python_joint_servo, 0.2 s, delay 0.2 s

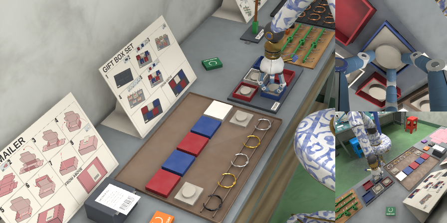R joints 47 42 17 111 -27 30 -114, 419 -242 43, -1 -3 -100, -23 97 -2, 37, tips 0 -38 146, 24 14 146, -12 7 146. Torso joints 531. Base. Camera -44 1222 1172, 42 -65 -63, -86 -50 -6
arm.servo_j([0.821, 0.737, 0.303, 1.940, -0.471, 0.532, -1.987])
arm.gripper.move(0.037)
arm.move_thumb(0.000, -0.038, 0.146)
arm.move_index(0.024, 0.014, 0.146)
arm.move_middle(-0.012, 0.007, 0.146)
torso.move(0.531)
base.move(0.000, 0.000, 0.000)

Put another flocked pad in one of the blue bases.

arm.servo_j([0.809, 0.754, 0.292, 1.936, -0.479, 0.516, -1.975])
arm.gripper.move(0.022)
arm.move_thumb(0.000, -0.031, 0.145)
arm.move_index(0.016, 0.009, 0.142)
arm.move_middle(-0.004, 0.003, 0.142)
